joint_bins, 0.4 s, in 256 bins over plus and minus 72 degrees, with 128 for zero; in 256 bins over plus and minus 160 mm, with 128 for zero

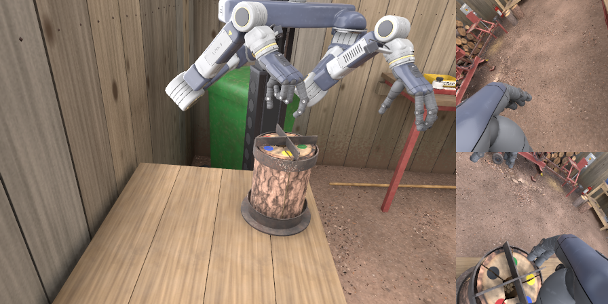R joints 56 72 -44 106 78 -100 1, 462 -235 321, 2 1 -100, 81 58 2, 64, tips 15 8 124, 24 87 125, 6 87 125, -10 40 66, -22 39 60. L joints -52 70 43 93 -57 -99 -8, 542 78 302, 0 0 -100, -99 -17 0, 96, tips 15 12 123, 21 -106 124, 4 -106 125, -13 -107 122, -28 -104 102. Torso joints 550. Base. Camera 1109 -599 586, -83 28 -48, 29 95 5

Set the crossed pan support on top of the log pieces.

142 139 128 135 147 129 133 211 128 127 128 128 129 128 128 129 128 128 128 128 128 128 128 128 128 128 128 128 128 128 255 128 128 128 128 128 128 128 128 128 128 128 128 128 128 128 128 128 128 128
